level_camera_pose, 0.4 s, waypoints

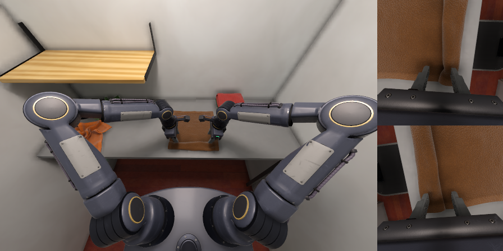R 120 594 379, -17 98 5, 4 -5 100, 46. L -67 594 383, 18 98 4, -5 5 -100, 44. Base. Head 0 52. Camera 1468, 0 79 61, 100 0 0
R530648345483598505504495600046 L483648346518598504495505400044 B500500500 E500500

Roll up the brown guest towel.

R530649340477594526504475597046 L483649341525594524496526403048 E501499
